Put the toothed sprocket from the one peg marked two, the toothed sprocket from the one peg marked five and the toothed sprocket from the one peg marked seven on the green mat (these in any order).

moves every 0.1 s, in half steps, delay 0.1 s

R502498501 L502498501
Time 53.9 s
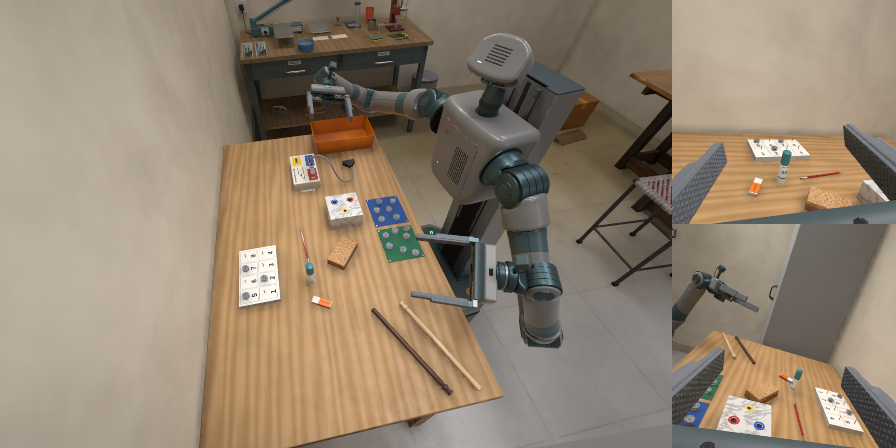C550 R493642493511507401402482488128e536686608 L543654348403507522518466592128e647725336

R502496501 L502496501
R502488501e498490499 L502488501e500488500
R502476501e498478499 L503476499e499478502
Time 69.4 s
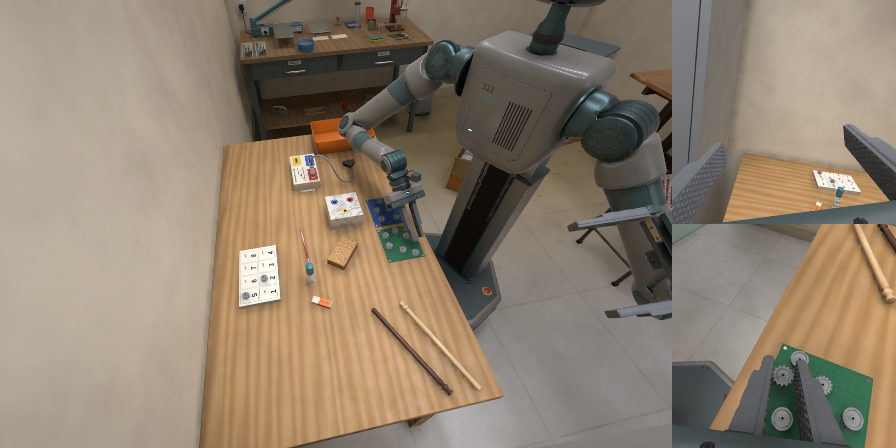C550 R565709408531572438410500455023e514674528 L598604314401507487485465593128e700675338

R500528500
R499520502
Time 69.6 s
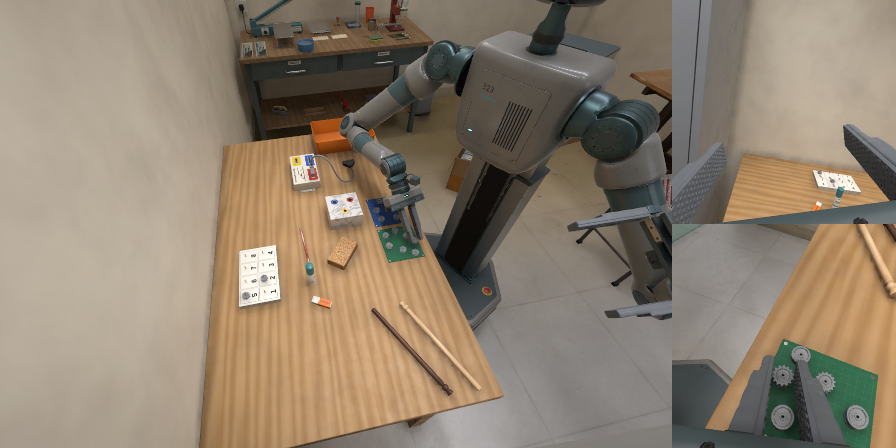C550 R565711408531572438410500455023e515675529 L598604314401507487485465593128e700675338

R499512502499500502510
R499506502499500502508
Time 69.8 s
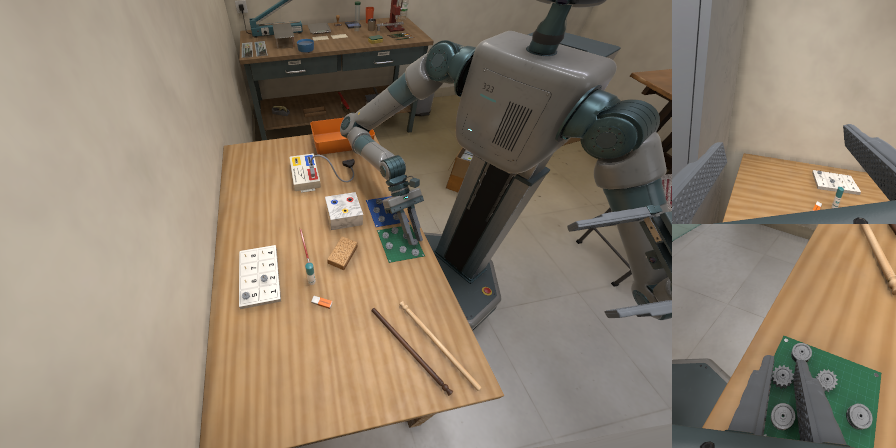C550 R565713408531572438410500455031e516675529 L598604314401507487485465593128e700675338

hold
R501500503500500500500
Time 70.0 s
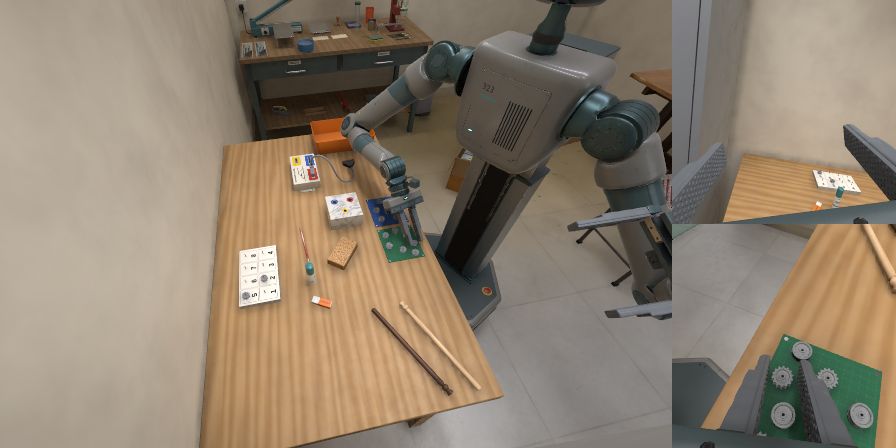C550 R565713408531572438411500455031e516675529 L598604314401507487485465593128e700675338

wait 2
R499488502
R497474501
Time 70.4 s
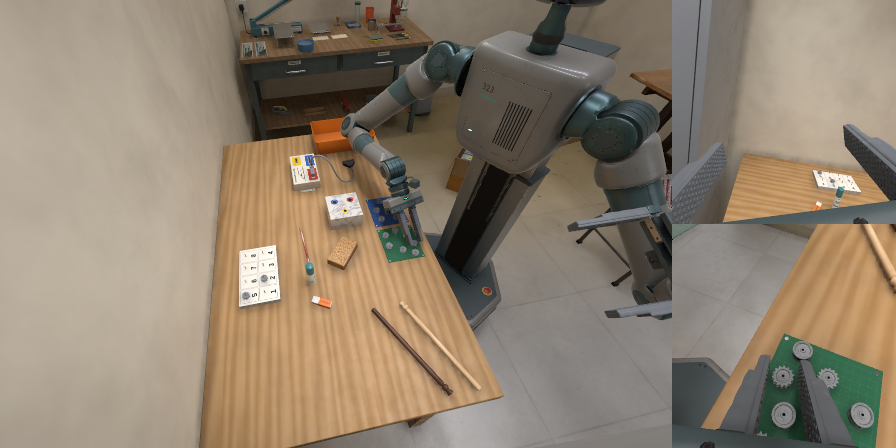C550 R565713408531572438411500455031e516675529 L598604314401507487485465593128e700675338

R482458496500504500500
R464446487500508500500
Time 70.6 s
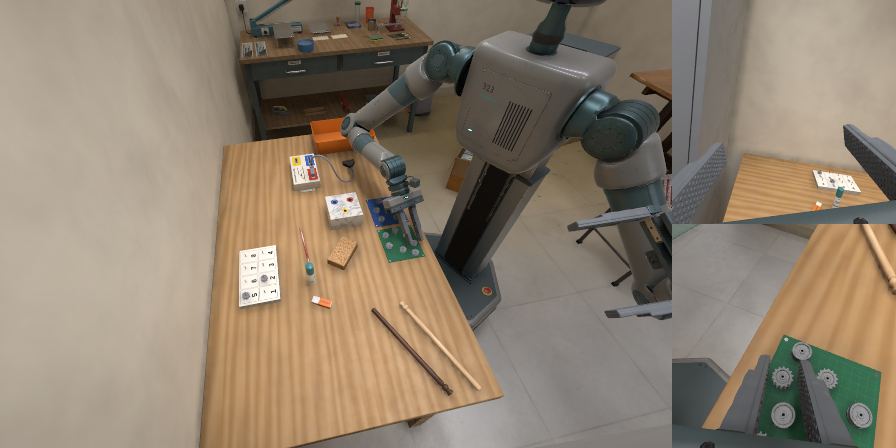C550 R565711408531572438410500456031e515674529 L598604314401507487485465593128e700675338

R432442477500514500500e460470481
R403442467500518500500e454462481
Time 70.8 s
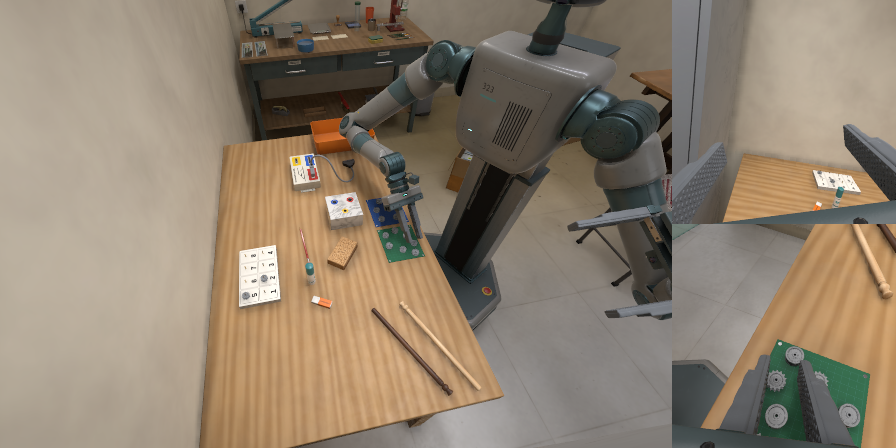C550 R561706407529572437409500458031e512673527 L598604314401507487485465593128e700675338

R383450460500524500500e454460481
R373456456500526500503
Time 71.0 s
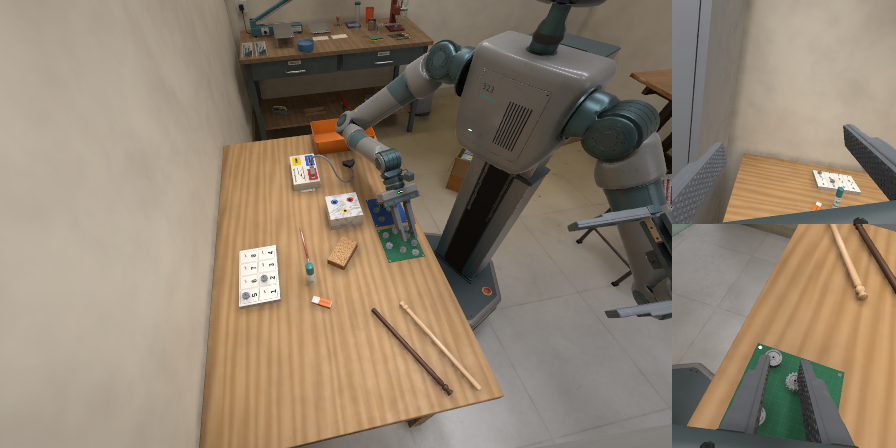C550 R553701403526572435407500463031e508669525 L598604314401507487485465593128e700675338

R370462455500530500500
R366466453500530500505
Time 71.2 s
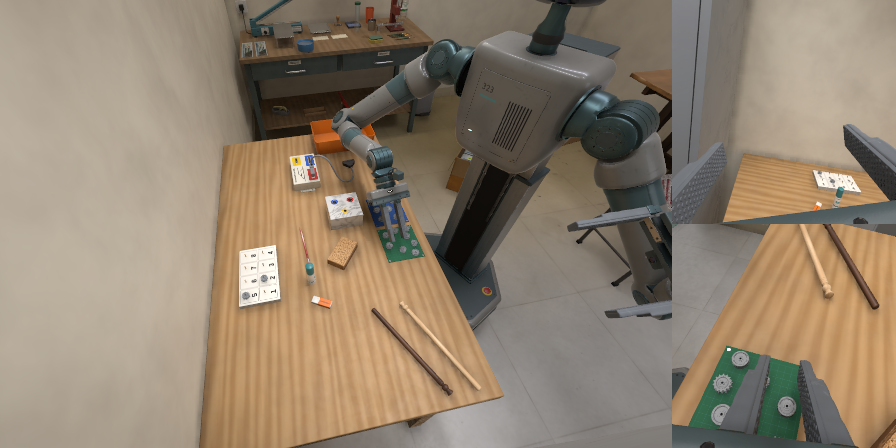C550 R541698399520572434404500471034e505666524 L598604314401507487485465593128e700675338

R366468453499532502500
R365470455499534502500
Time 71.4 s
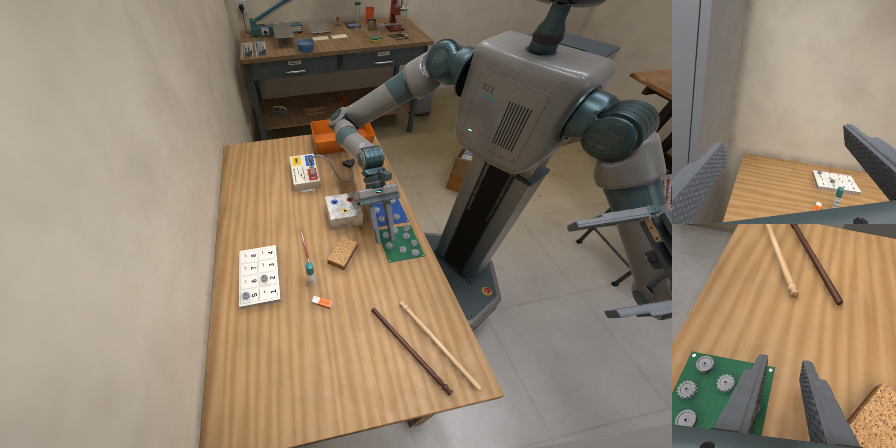C550 R530695395515572432402501479036e503665521 L598604314401507487485465593128e700675338

R364472457499536502500e478484467
R364472459500536500503
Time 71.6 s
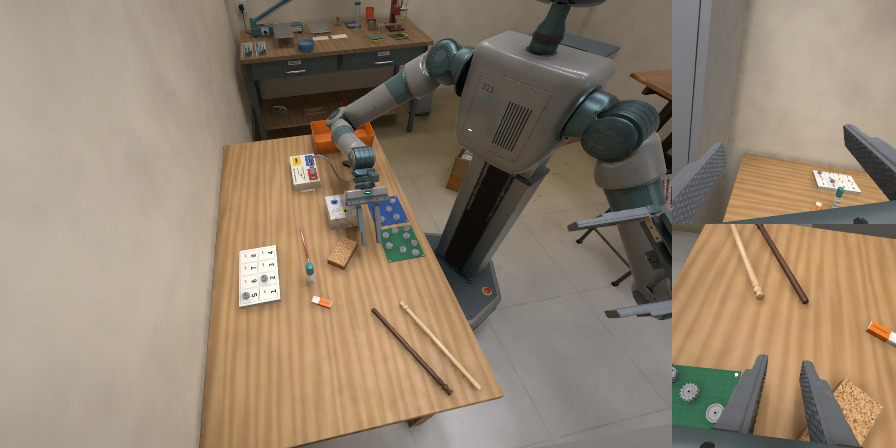C550 R518693391508572431401500489036e501663519 L598604314401507487485465593128e700675338

R364470459500536500500
R364470459499536502500
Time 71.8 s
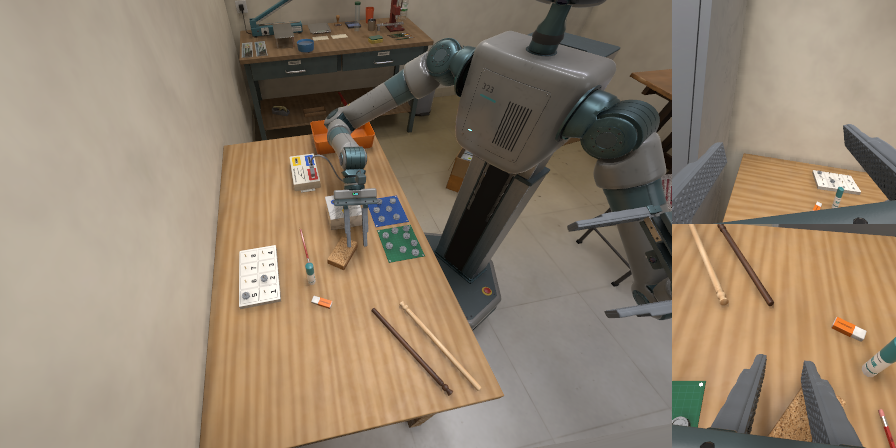C550 R507691387501572431400500500039e499662515 L598604314401507487485465593128e700675338

R363470461499536502500
R362470463499536502503
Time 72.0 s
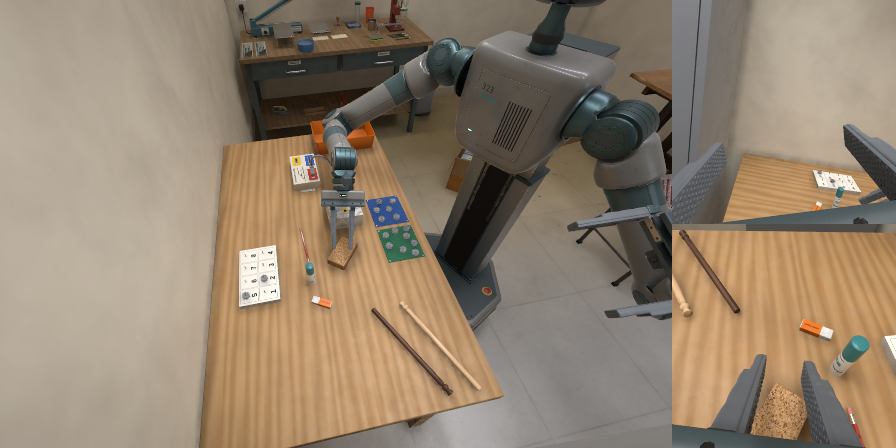C550 R495688384493572431401501510039e497661511 L598604314401507487485465593128e700675338

R363470467499536502500
R362470469499536502500
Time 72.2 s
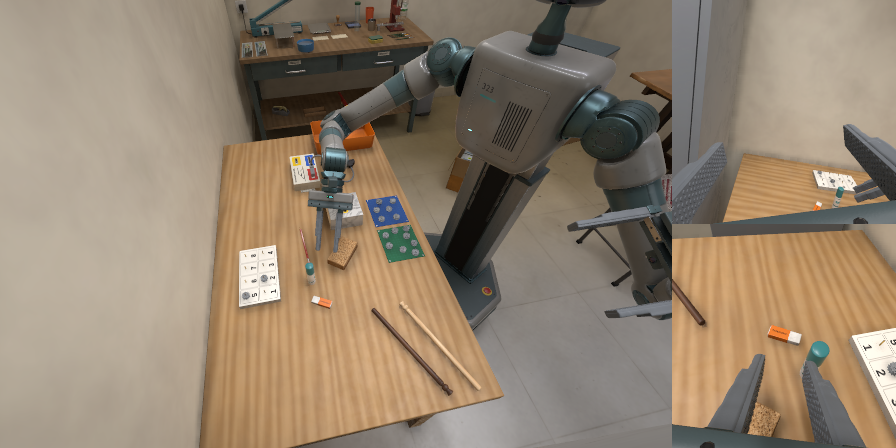C550 R483686380486572432402501520042e496660507 L598604314401507487485465593128e700675338

R361476473499534502500
R360480475499534502500
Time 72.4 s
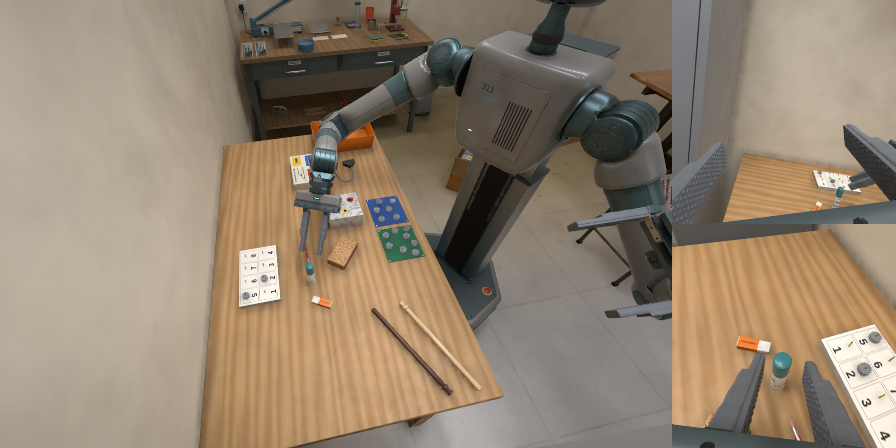C550 R471684377479572434405500530042e494658502 L598604314401507487485465593128e700675338

R362492482499532502500
R371510487499528502500
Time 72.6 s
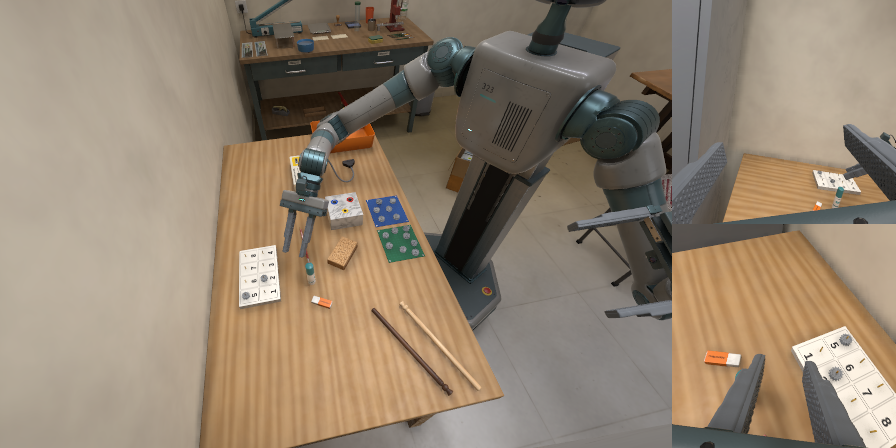C550 R459682375473572436408501539042e493657497 L598604314401507487485465593128e700675338

R391540495499524502500
R418566498499522502500
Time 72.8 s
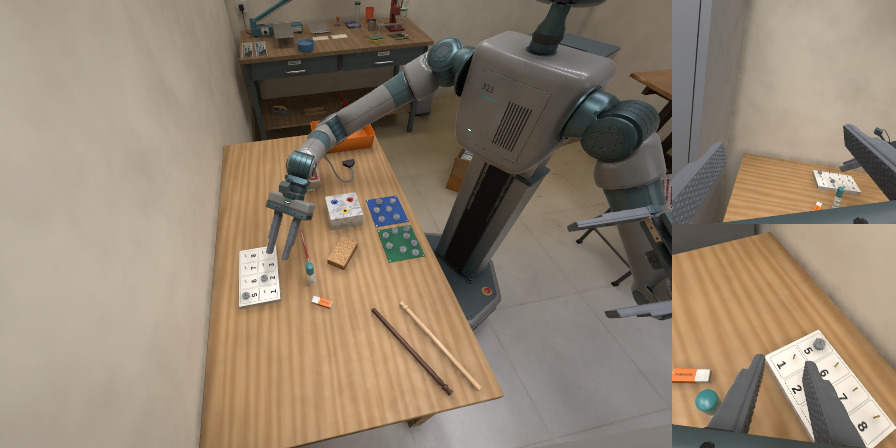C550 R448683374468572439412501547042e493656493 L598604314401507487485465593128e700675338

R448580502499518502500
R473578503499514502500
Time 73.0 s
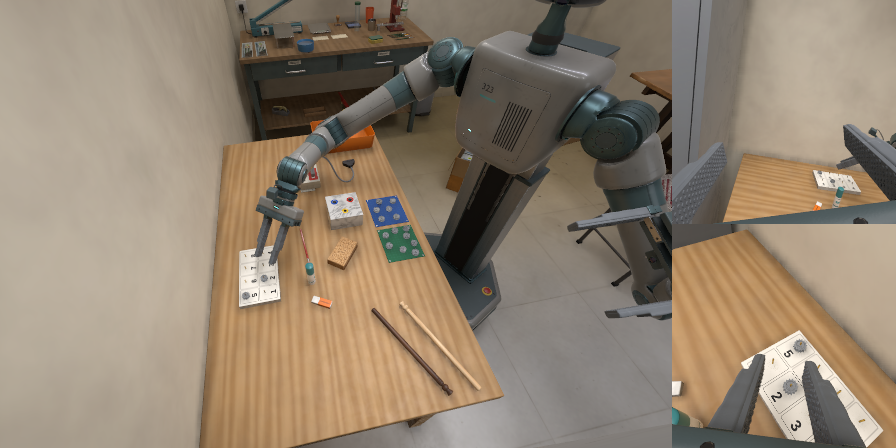C550 R441689373464572441415501552042e494658491 L598604314401507487485465593128e700675338

R490560505501510503500
R499542504
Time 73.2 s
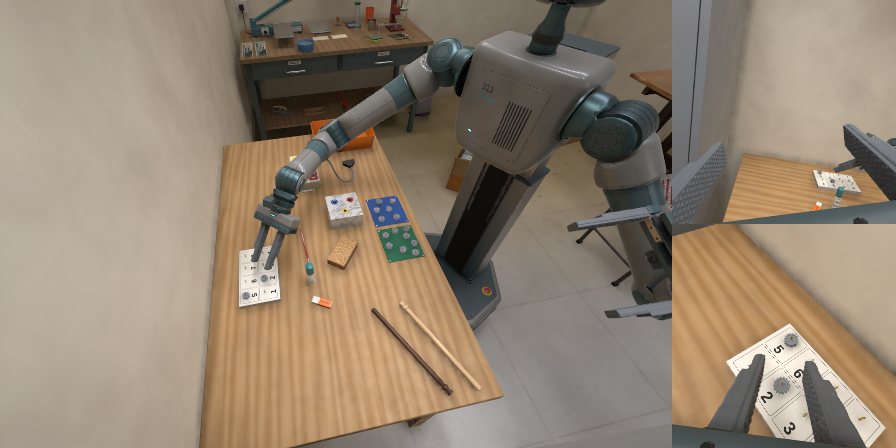C550 R439696373462572442417501555042e496661491 L598604314401507487485465593128e700675338

R502520501499504502500
R502508501
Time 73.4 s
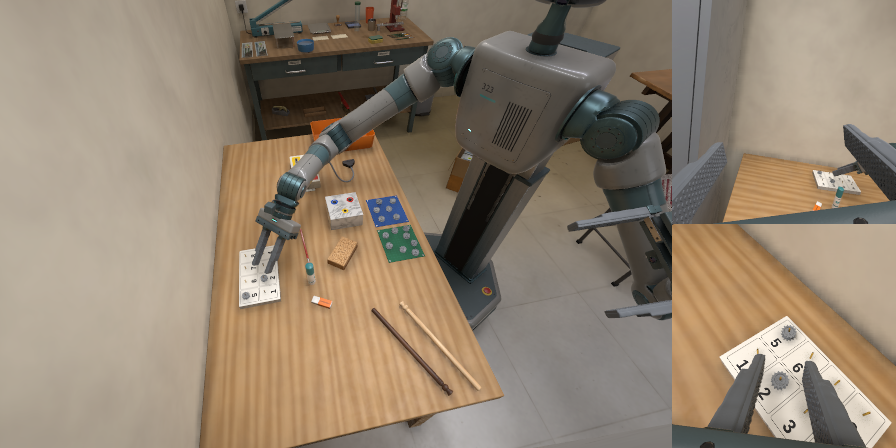C550 R438699374461572443418500557042e497662490 L598604314401507487485465593128e700675338

hold
hold
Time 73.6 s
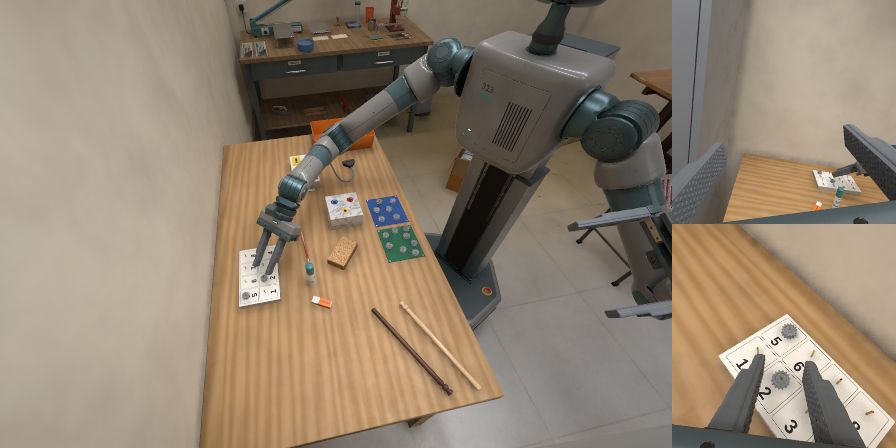C550 R439700373460572443418500557042e497662490 L598604314401507487485465593128e700675338

R498506499
R495516496500500500497
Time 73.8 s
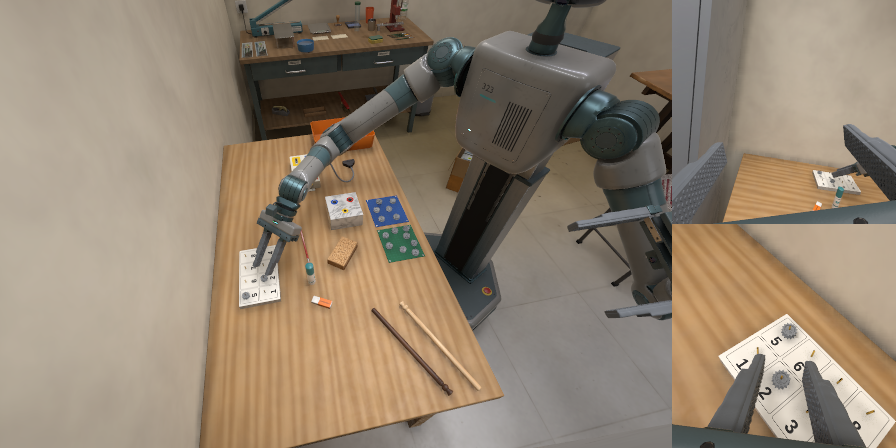C550 R438700373460572443418500557042e497662490 L598604314401507487485465593128e700675338

R493530491
R493538491
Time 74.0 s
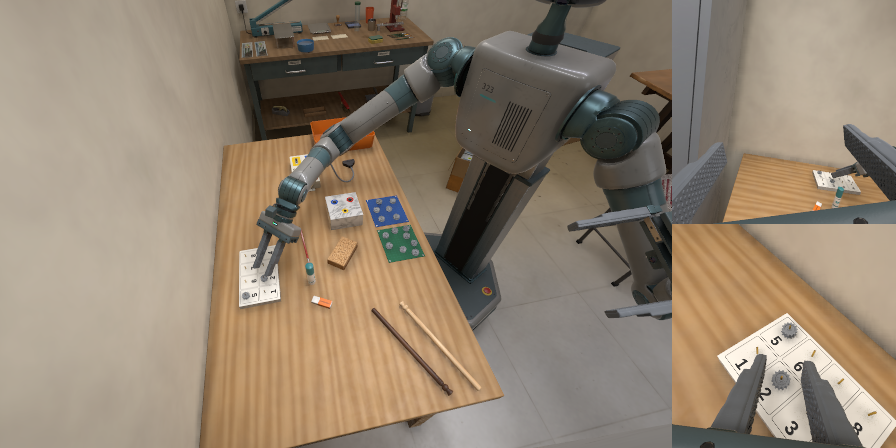C550 R438702373460572443418500557039e498663489 L598604314401507487485465593128e700675338

R496538494
R497532497500500500500
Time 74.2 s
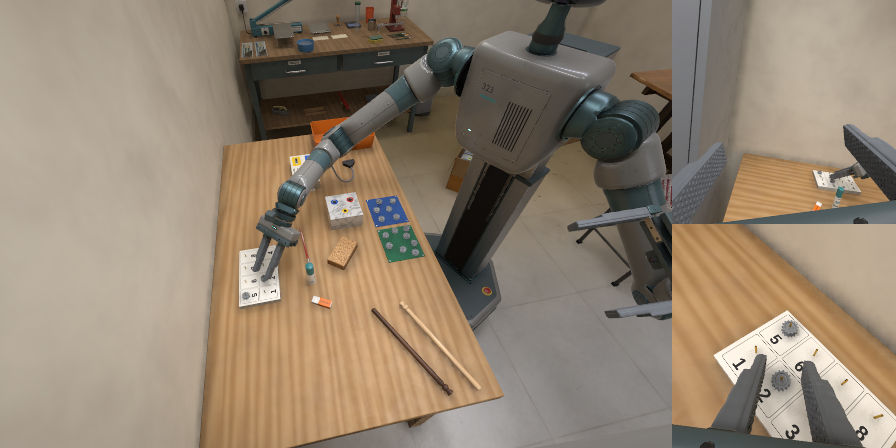C550 R437706372460572443418500557039e499664488 L598604314401507487485465593128e700675338

R497522501
R499514502
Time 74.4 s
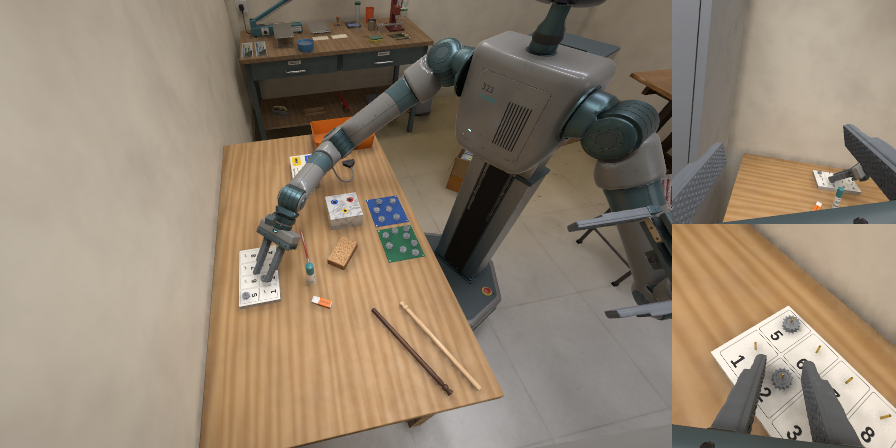C550 R437709371460572443418500557039e499665487 L598604314401507487485465593128e700675338

hold
hold
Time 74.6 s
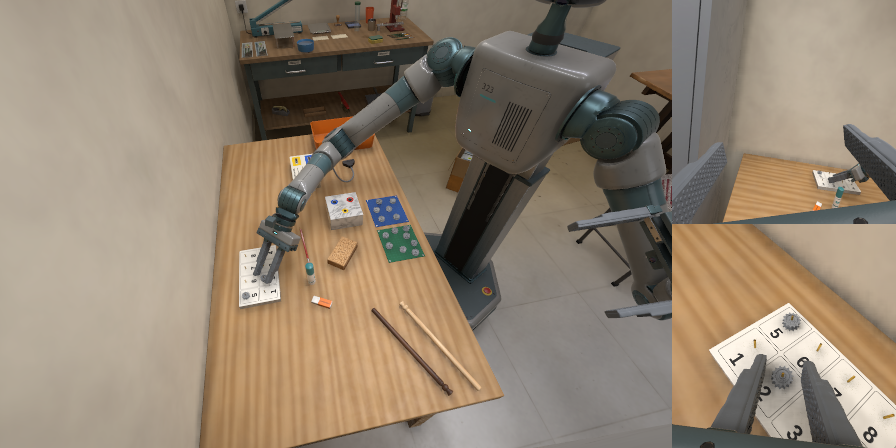C550 R437710371460572443418500557039e499665487 L598604314401507487485465593128e700675338

hold
R501498503500500500480
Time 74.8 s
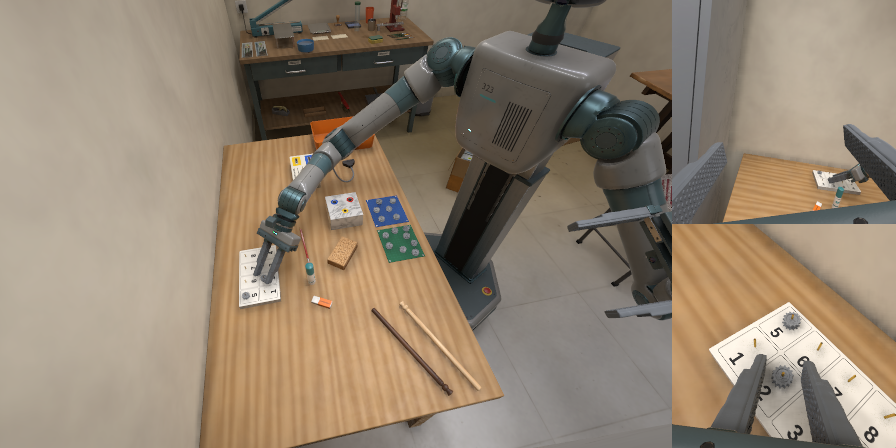C550 R437710371460572443418500557039e499665487 L598604314401507487485465593128e700675338

hold
hold
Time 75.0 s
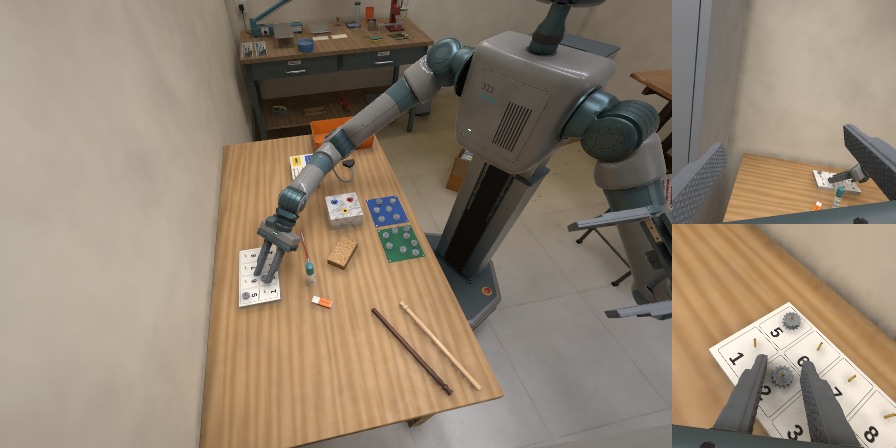C550 R437710371460572443418500557023e499665487 L598604314401507487485465593128e700675338

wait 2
R499492502
R501484503
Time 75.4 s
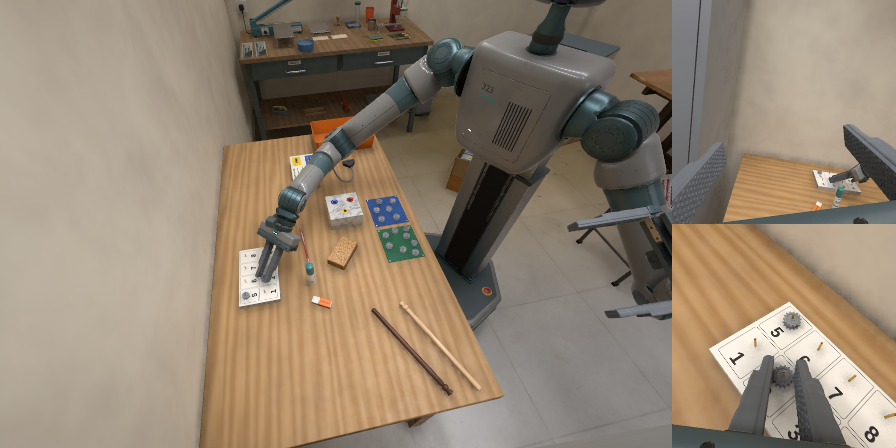C550 R437710371460572443418500557023e499665487 L598604314401507487485465593128e700675338

R501470503
R501462503
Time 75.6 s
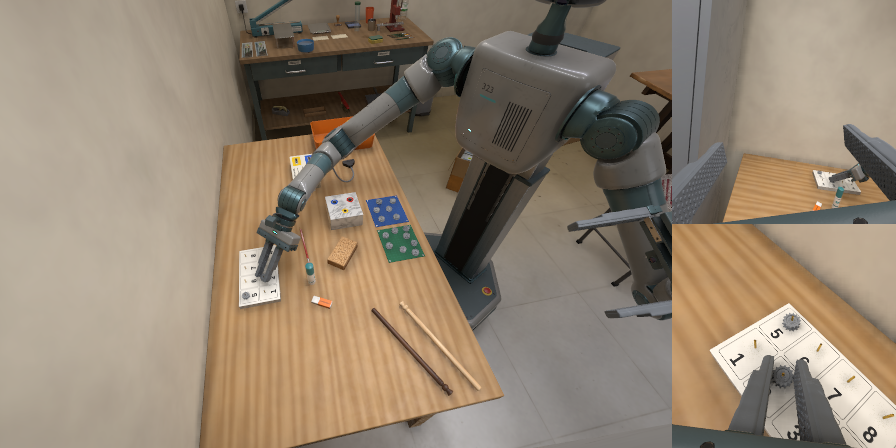C550 R437708371460572443418500557023e499664487 L598604314401507487485465593128e700675338

R499460502
R502466501
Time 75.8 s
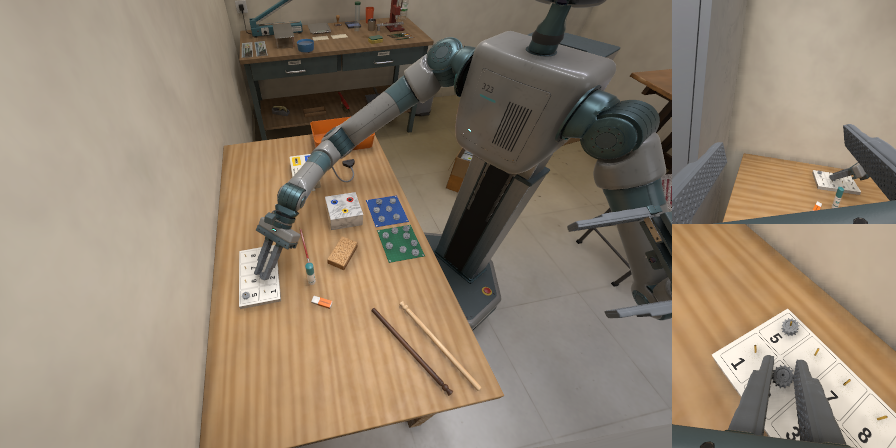C550 R437704372460572443418500557023e498663488 L598604314401507487485465593128e700675338

R502478501
hold
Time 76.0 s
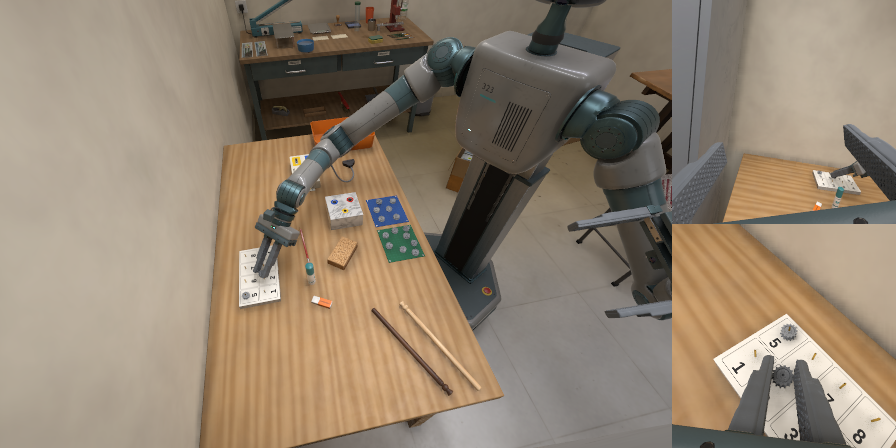C550 R437702371460572443418500557023e497662488 L598604314401507487485465593128e700675338

hold
hold
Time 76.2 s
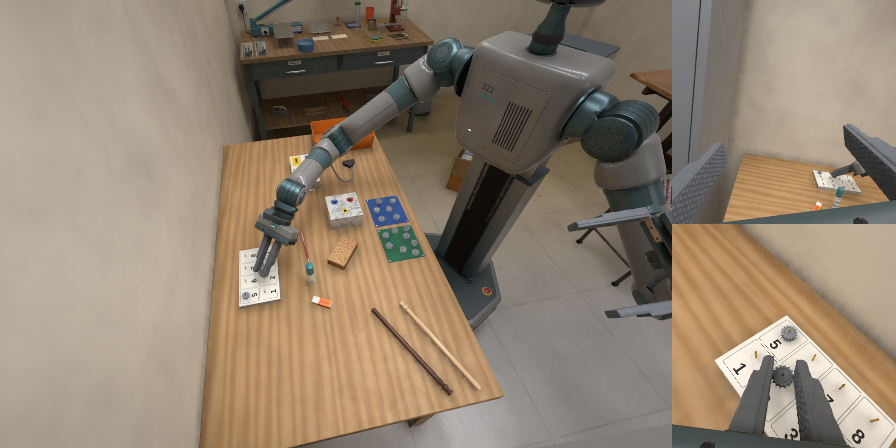C550 R437702371460572443418500557023e497662488 L598604314401507487485465593128e700675338

R510492508500498500500
R522486516
R542476530500494500500
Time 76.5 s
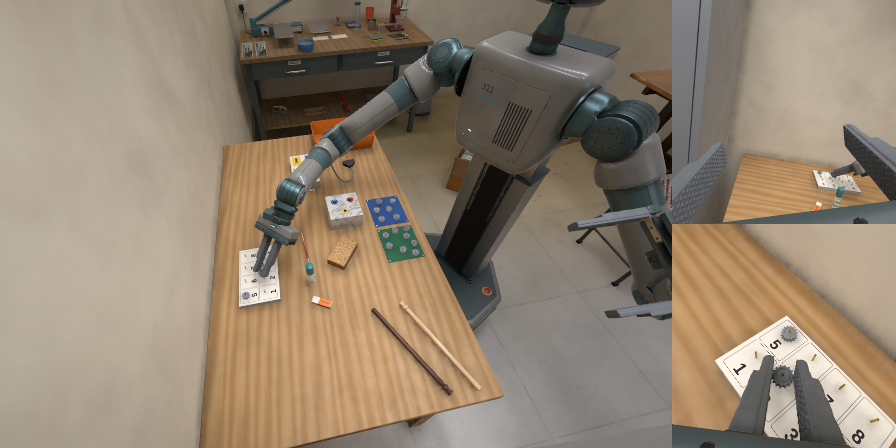C550 R438701372461572443418500557023e497662489 L598604314401507487485465593128e700675338

R565468543500490500500e496496563
R589464554501484498500
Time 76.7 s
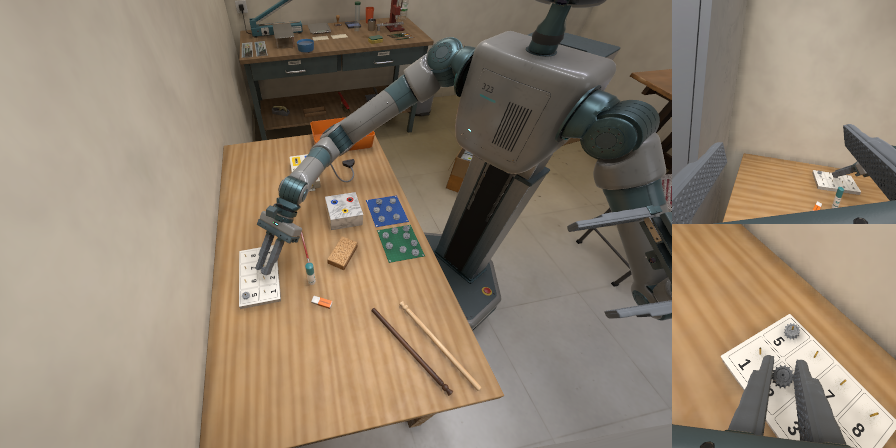C550 R441699374461572443417500556023e497663494 L598604314401507487485465593128e700675338

R609462559501480498500
R624468558501476498500
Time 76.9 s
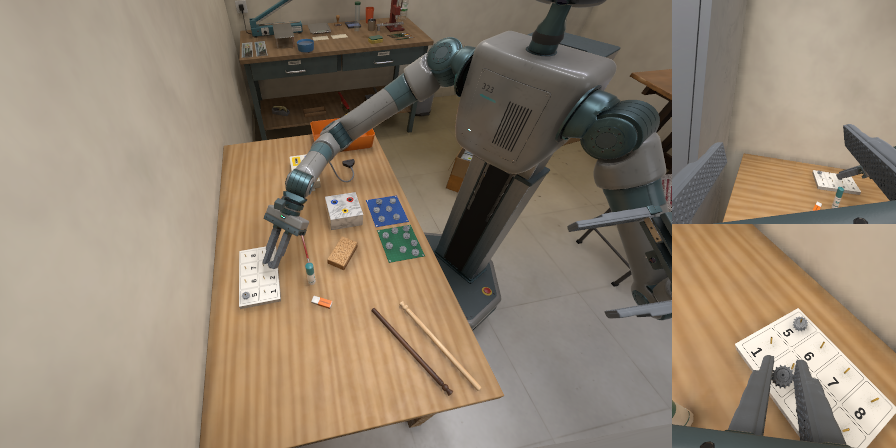C550 R449696379464572441415500552023e497662501 L598604314401507487485465593128e700675339

R632474552503474499500
R639484544503472499500
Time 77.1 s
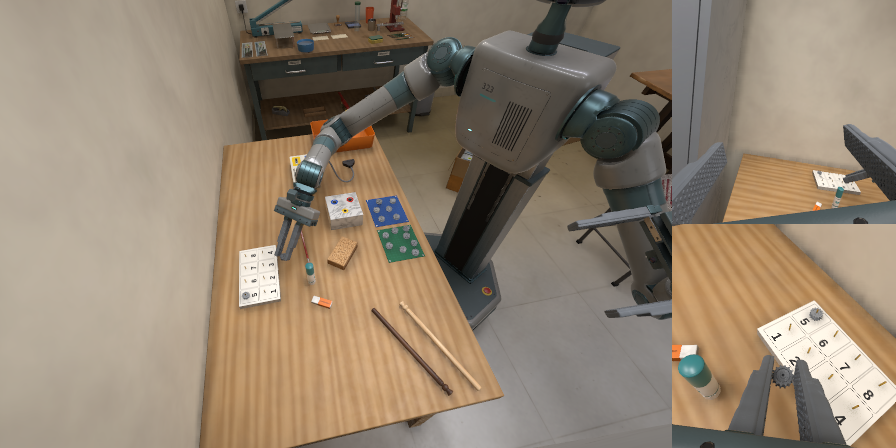C550 R459693384468572439411499546023e498662508 L598604314401507487485465593128e700675339

R643492535503470499500
R645500527503468499500
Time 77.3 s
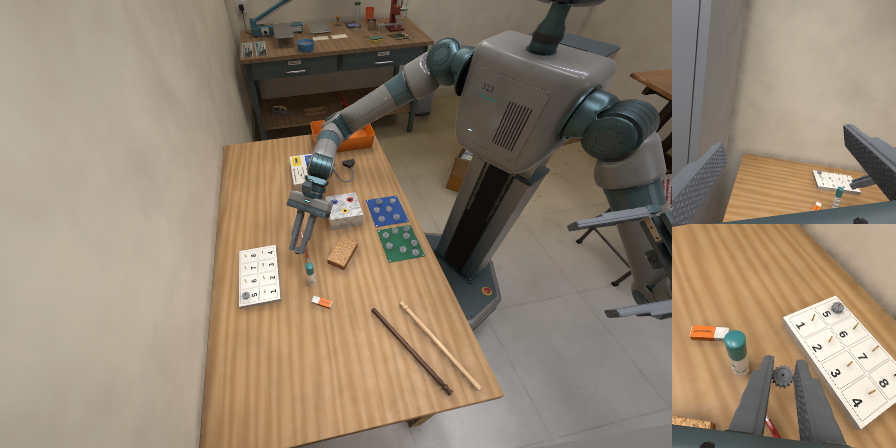C550 R471692387473573437408499539023e499662513 L598604314401507487485465593128e700675339

R645506523503468497500
R647510517503468497500
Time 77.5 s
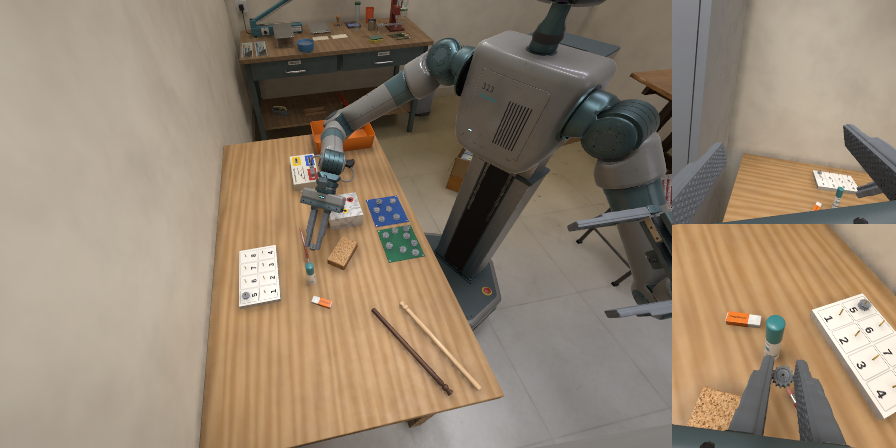C550 R483692389478573435405499530023e500663516 L598604314401507487485465593128e700675338

R648516513501470496500
R648516509501470498500e518520504
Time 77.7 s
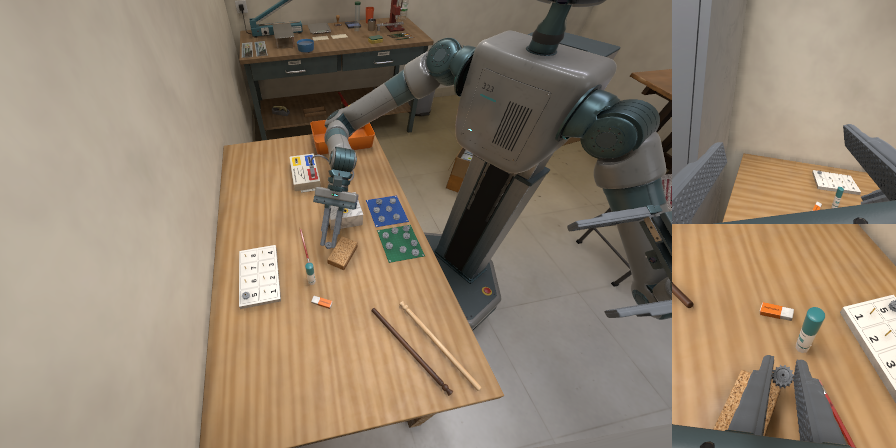C550 R496693391485574434402499522023e502665518 L598604314401507487485465593128e700675338

R646520508501470498500e518524496
R644520508502470501500e519528490
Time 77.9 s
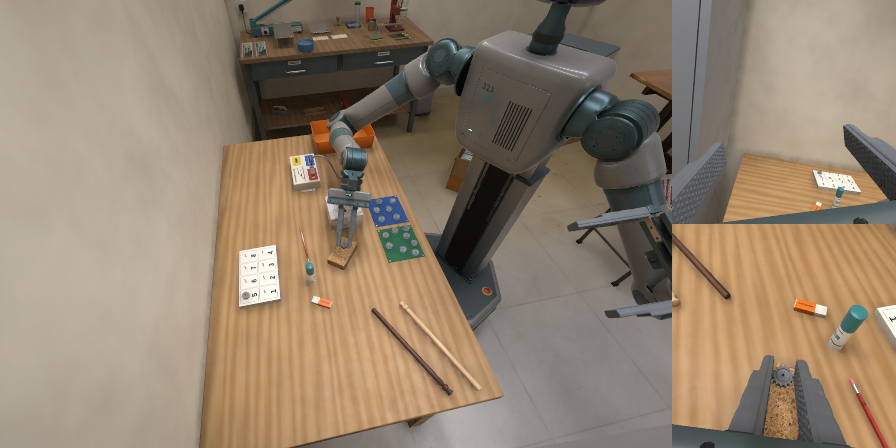C550 R508695392491574433401499513023e504667518 L598604314401507487485465593128e700675338

R644524508503472499500e527536484
R639530510501474498500e535538485
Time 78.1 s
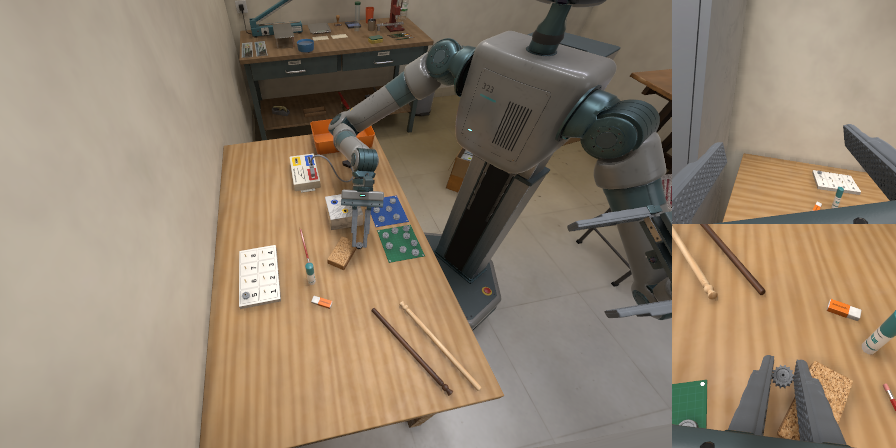C550 R521697392496574433400499504023e506670517 L598604314401507487485465593128e700675338

R628540510501478498500e538540490
R602552512501482498500
